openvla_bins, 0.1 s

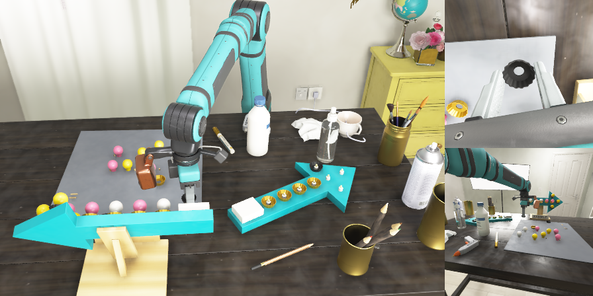R -85 122 1118, 0 80 60, 19 59 -79, 38. Camera 834, 0 -80 -60

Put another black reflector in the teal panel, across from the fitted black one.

147 122 128 128 128 128 79
